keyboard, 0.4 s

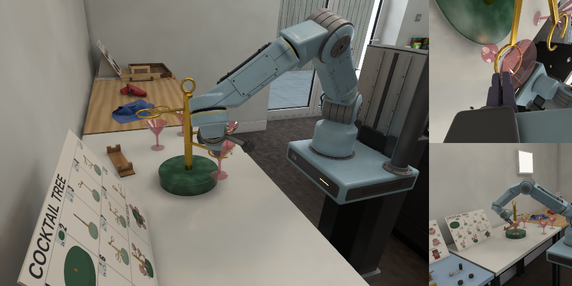R 20 360 700, 13 81 58, 17 -59 79, 4. Camera 524, 1 43 90, 100 -3 0

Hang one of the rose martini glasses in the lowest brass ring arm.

> f6 x4
